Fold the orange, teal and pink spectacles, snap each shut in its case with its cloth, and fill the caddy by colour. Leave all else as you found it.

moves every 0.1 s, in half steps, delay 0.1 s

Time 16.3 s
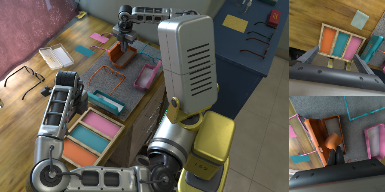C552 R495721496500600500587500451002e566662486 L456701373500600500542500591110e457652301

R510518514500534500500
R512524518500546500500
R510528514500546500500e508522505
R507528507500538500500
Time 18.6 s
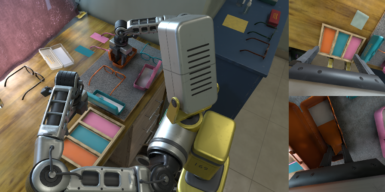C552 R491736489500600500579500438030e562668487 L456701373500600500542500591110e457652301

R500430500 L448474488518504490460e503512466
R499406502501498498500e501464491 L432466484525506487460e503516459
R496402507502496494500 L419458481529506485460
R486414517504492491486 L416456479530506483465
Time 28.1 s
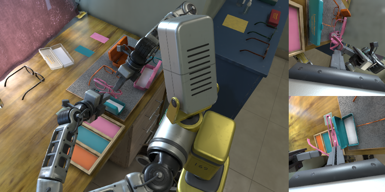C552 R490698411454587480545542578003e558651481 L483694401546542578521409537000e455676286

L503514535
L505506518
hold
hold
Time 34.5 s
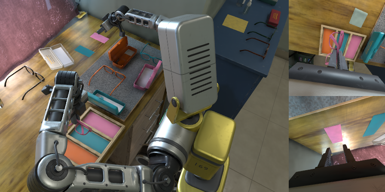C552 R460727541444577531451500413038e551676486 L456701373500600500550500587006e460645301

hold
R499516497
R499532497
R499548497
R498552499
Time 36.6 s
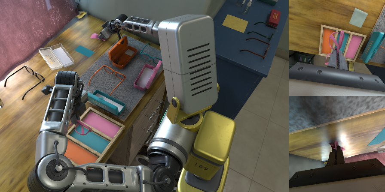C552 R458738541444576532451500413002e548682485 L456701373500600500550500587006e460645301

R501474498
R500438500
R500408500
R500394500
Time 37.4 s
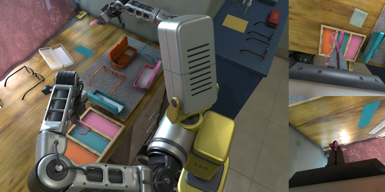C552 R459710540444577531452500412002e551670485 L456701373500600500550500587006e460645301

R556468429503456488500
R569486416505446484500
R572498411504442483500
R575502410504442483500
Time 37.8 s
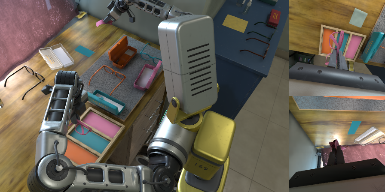C552 R470702527443581517479506402002e566667487 L456701373500600500550500587006e460645301

R575502410504442483500
R575502410505442484500
R576502411504442483500
R578502412504442483500
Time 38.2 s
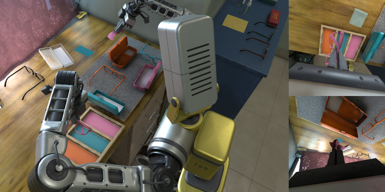C552 R488702506451587496527511404002e583672487 L456701373500600500550500587006e460645301

R578502412505442482500
R578502412505442482500
R578502412504442483500
R578502412504442483500
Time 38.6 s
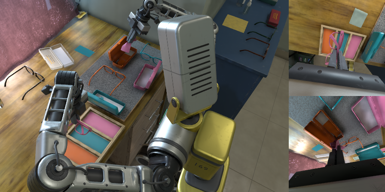C552 R502702490465592484560509421002e589674486 L456701373500600500550500587006e460645301

R579506415504442483500
R570520424503448485500
R559538438501456487500
R537562462501472491500
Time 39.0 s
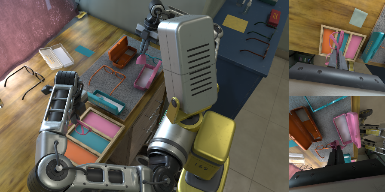C552 R520705471485596477589503455002e596678484 L456701373500600500550500587006e460645301

R515576484
R503566495499498497500
R501546498
R500522500
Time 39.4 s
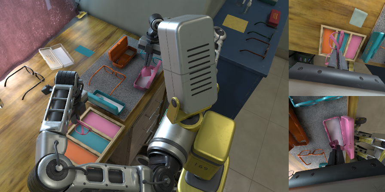C552 R523718467491597476593500463002e599680483 L456701373500600500550500587006e460645301

hold
hold
R500512500
R498526499
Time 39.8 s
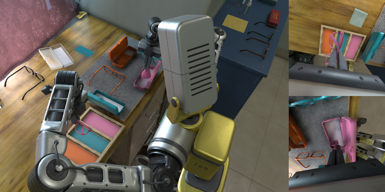C552 R523721467491597476593500463002e599680483 L456701373500600500550500587006e460645301

R498544499
R498554499
R500548500
R500532500500500500515
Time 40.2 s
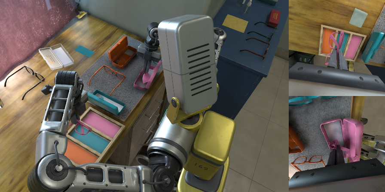C552 R523730467491597476593499463002e600681483 L456701373500600500550500587006e460645301

R501516498
hold
hold
hold
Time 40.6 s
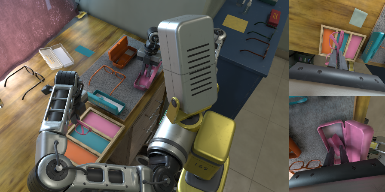C552 R523734467491597476593499463017e600681483 L456701373500600500550500587006e460645301

hold
R500486500
R500468500
R500442500
R499420502
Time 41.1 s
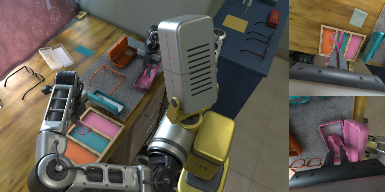C552 R523730467491597476593500463017e600681483 L456701373500600500550500587006e460645301

R500410500
R500414500
R500434500500500500500
R500458500
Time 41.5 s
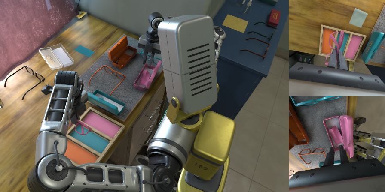C552 R523712467491597476593500463017e598679484 L456701373500600500550500587006e460645301

R498480499
hold
hold
hold
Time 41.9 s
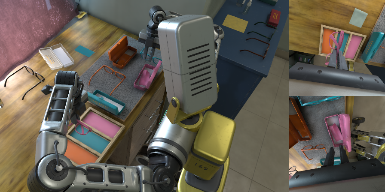C552 R523707467491597476593500463017e596678484 L456701373500600500550500587006e461645301

B500500497
B500500490
B500500480
R502500501 B500500470
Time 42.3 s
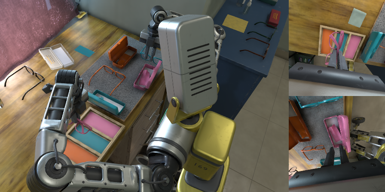C552 R525707468490597476592500461017e597678484 L456701375500600500551500586006e460645303

L502500501 B500500459
R502500501 B500500450
L501500503500502500500 B500500442
R503500499 B500500435
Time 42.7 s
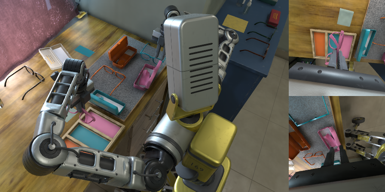C552 R540707471487597478586500450017e612678479 L460701389500600500562500578006e454645314

B500500429
B500500424
B500500421
B500500420
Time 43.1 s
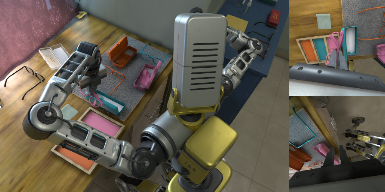C552 R568707473482597481571500430017e642678460 L470701412500600500580500560006e446645344

B500500420
B500500421
B500500423
B500500428
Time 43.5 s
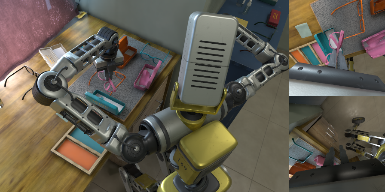C552 R592707468479597486555500417017e659678444 L483701430500600500591500542006e445645365

B500500434
B500500440
B500500448
B500500457
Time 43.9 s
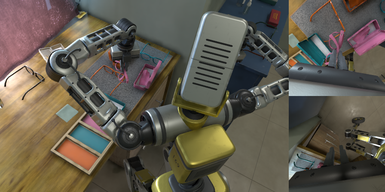C552 R614707459476597490536500407017e677678418 L500701444500600500597500522006e450645392

R499500502 B500500467
L498500499 B500500477
B500500488
R497500501 L498500499
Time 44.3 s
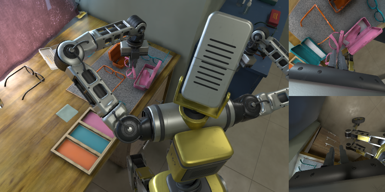C552 R621707455475597492529500404017e681678409 L506701448500600500599500515006e453645400

hold
hold
hold
L512502510500510500500
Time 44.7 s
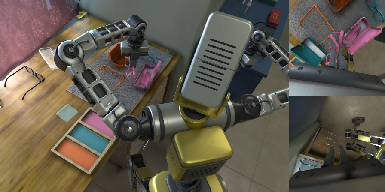C552 R621707455476597492530500404017e680678409 L506701448500600500599500515006e453645400

L529506526500522500500
L551514547500540500500
L566520564500556500500
L569536566500558500500
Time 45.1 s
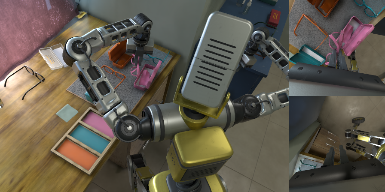C552 R621707455476597492530500404017e680678409 L516703457500600499599500487006e462648410

L561552556501550498500e560530555
L537574536503532499500
L515586514
L502574501
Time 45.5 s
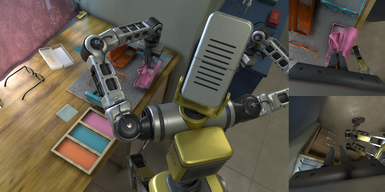C552 R621707455476597492530500404017e680678409 L524716465500600500593500464006e470653418

L500548500500500500500
L500524500
hold
hold
